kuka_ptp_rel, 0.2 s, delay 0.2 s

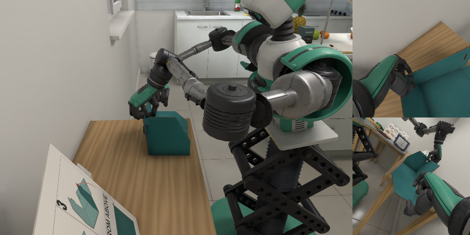R joints 79 77 -90 94 154 -67 -102, 428 -248 26, -3 46 -89, -1 89 46, 27, tips 16 17 106, 16 76 107, 6 43 75, -10 40 66, -21 39 60. L joints 103 35 -89 111 64 -86 81, 505 38 123, -13 -2 -99, -99 -7 13, 0, tips 17 -37 104, 19 -52 107, 6 -45 63, -10 -43 56, -22 -42 51. Torso joints 192. Base. Camera 454 824 555, -6 -88 -48, -100 6 1

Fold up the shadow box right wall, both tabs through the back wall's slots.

R: PTP_REL {A1 -1.10, A2 -1.97, A3 0.06, A4 -0.64, A5 0.15, A6 1.42, A7 -0.48}
R: GRIP(27.7)
L: GRIP(0.1)
